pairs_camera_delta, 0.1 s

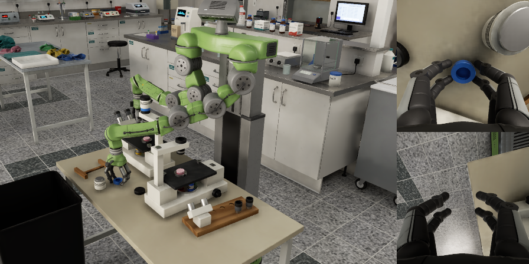R -367 -68 2375, -2 92 39, 46 36 -82, 50, tips 19 -33 147, 18 33 146, -18 33 146, -18 -33 146. L -392 236 1870, -2 92 39, -94 -15 32, 40, tips 18 28 147, 18 -28 147, -18 -28 147, -18 28 147. Base. Camera 976, 2 -92 -39

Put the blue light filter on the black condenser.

R: position x=+0 y=+0 z=+0 grip=+1 thumb thumb_x=+0 thumb_y=-1 thumb_z=+0 index index_x=+0 index_y=+1 index_z=+0 middle middle_x=+0 middle_y=+1 middle_z=+0 ring ring_x=+0 ring_y=-1 ring_z=+0 | L: position x=+0 y=+0 z=+0 grip=-10 thumb thumb_x=+0 thumb_y=-6 thumb_z=+0 index index_x=+0 index_y=+5 index_z=+0 middle middle_x=+0 middle_y=+6 middle_z=+0 ring ring_x=+0 ring_y=-6 ring_z=+0 | base forward=+0 left=+0 turn_left=+0.0
